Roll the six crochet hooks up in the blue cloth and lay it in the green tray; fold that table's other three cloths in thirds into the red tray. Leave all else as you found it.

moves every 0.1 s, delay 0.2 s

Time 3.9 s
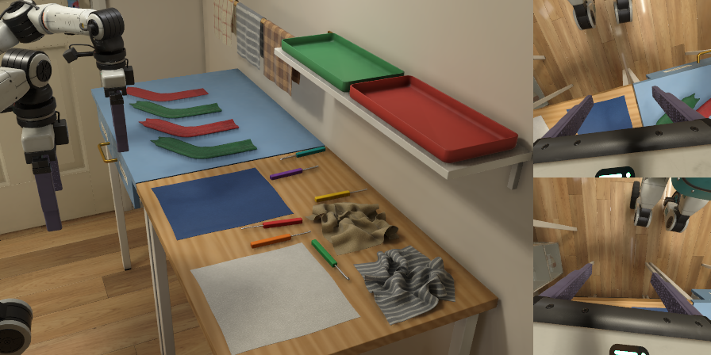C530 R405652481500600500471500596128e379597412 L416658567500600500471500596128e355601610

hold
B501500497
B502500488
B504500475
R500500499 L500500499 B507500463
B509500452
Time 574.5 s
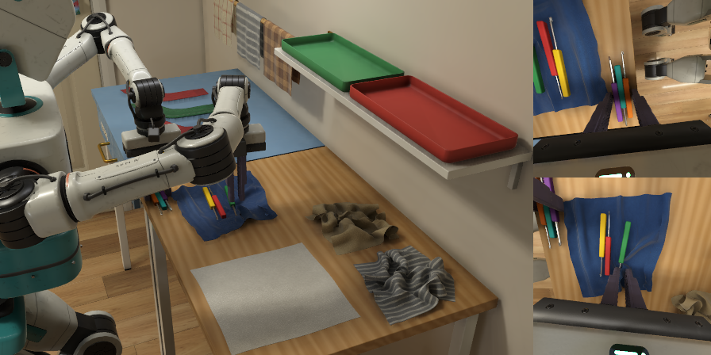C530 R484686545500600500596500527012e478617469 L435693561500600500409500458042e396611623

R499501500 L500488500
R499502500 L501489501500500500497
L505491502496501498500
R500502500 L508495503492501497500
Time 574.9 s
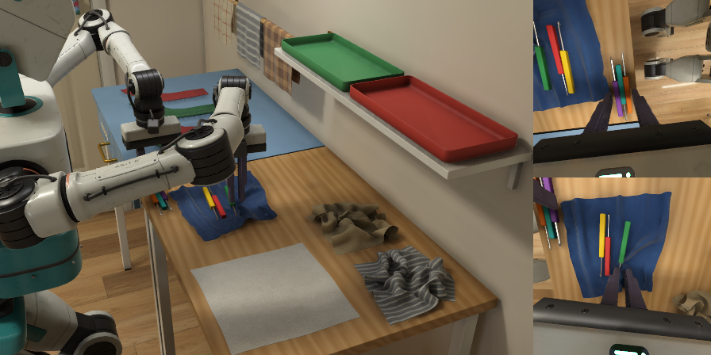C530 R484686545499600500596500526012e478617469 L435688561500600500409500458042e395609623

R500502500499501500500 L510497504491502497500
L513496504491502496497
R500501500 L515496505491502496500
L516497506491502496500e487508508
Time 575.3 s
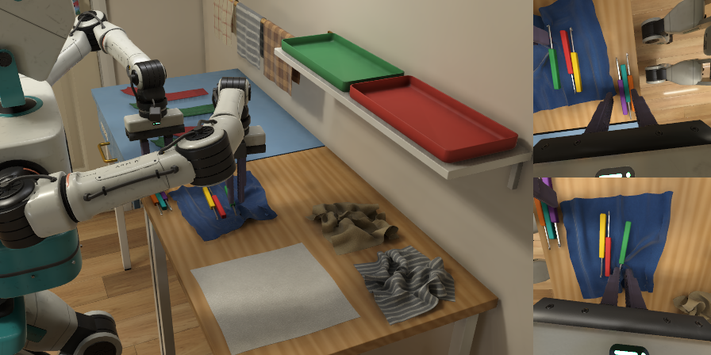C530 R484687545499600500597501526012e478618470 L439685562504599489408500461036e388613628

L516497505491501496500
L517497506491501496496
L518498507491502496500
L517498506491502497500
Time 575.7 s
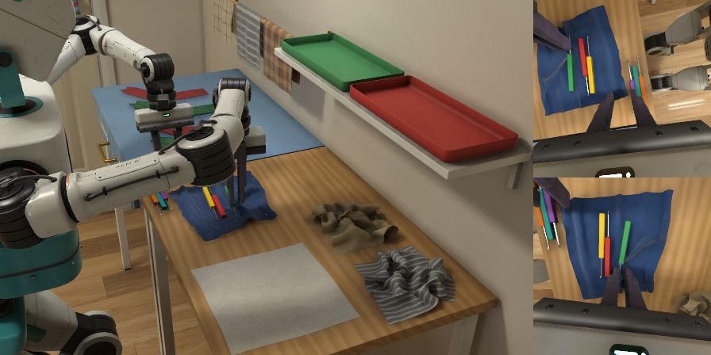C530 R484687544499600500597501526012e478618470 L446684565510596475407500463032e383617631

L516498505491502497500
L516498504491502496496
L517500504493501497500
L517502503495501498500
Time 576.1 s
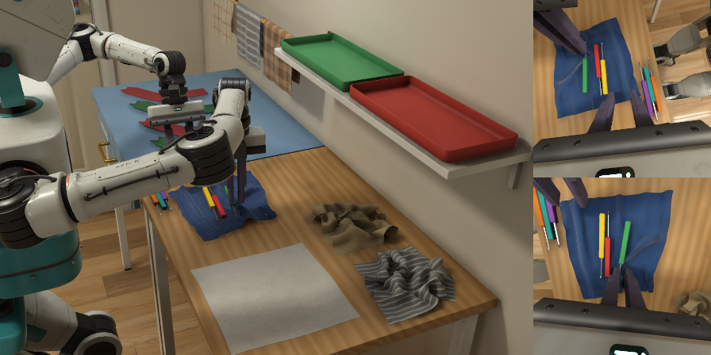C530 R484687545499600500597501526012e478618470 L454683567514591461406500466028e380622633

L517502501495502498500
L518503501495502498500
L519504501495502498500
L518504501495502498496
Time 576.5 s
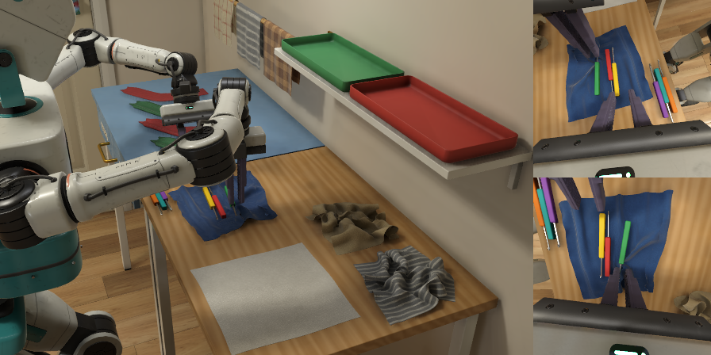C530 R484687544499600500597501526012e478618470 L462683569516587453405500468028e384626632

L517503501495501498500
L517503501495501498495
L516504501495502499500
L514504500495502499500
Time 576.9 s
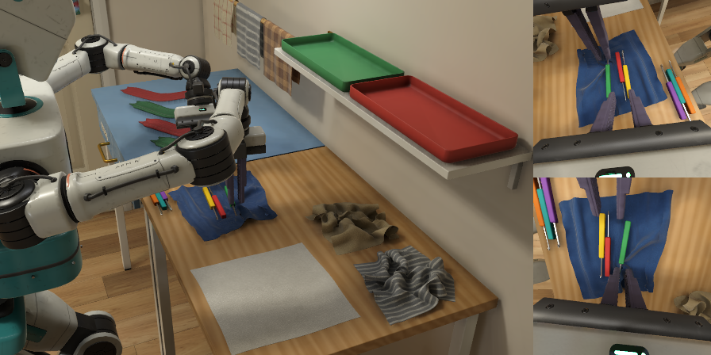C530 R484687545500600499597501526012e478618470 L469685569517582446404500471025e388630631

L512503500495501498500e506504497
L510502500496501498500
L505501500498501499500
hold
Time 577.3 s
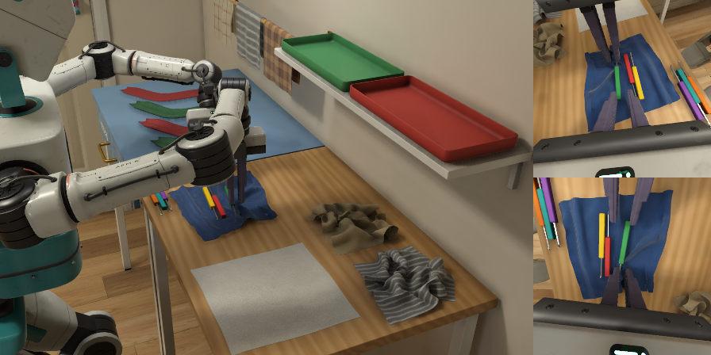C530 R484687545499600500597501526012e478618470 L475686569517578439404500474023e392632629

hold
R500501500500501500505 L501501499498500499500
R500502500501501500512 L502502497497501499497
R501503500 L502503496497501499500
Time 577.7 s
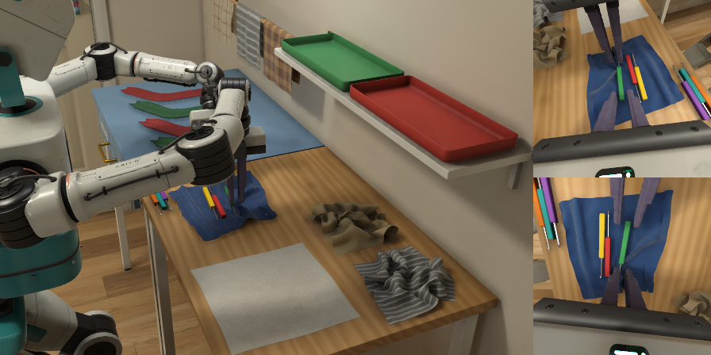C530 R484687545499600500597501525012e478618470 L476687569517577438403500475023e392633629

R501503500500501499518 L502504494497500499500
R501503500 L502504494497500499500
R500503500 L502504494497501499500
R500504500 L502505495
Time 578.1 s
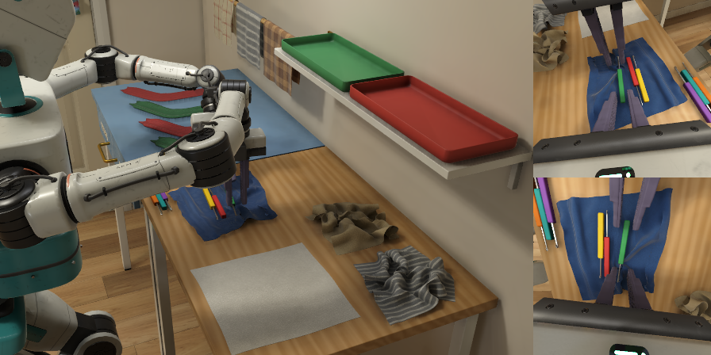C530 R484688544500600500597500524030e478618470 L477688567517573434403501475020e393636629

R500505500 L502505495499500500500
R500505500 L501504495
R500505500 L501504495499500500500
R500505500 L501504496
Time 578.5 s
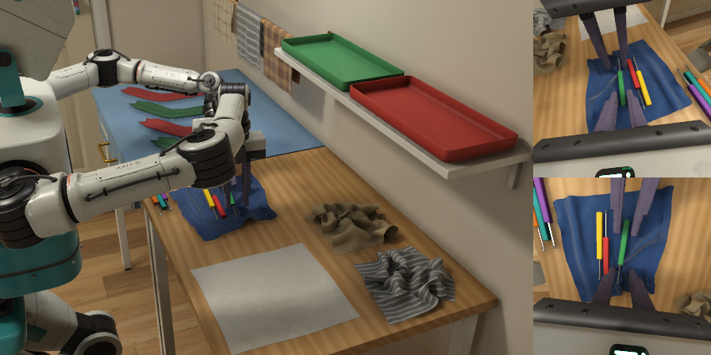C530 R484690544500600500597500524030e478619470 L478690565517571432403501476020e394637628

R500505500 L501503497499500500493
R500504500
R500503500
L500500500500500500504
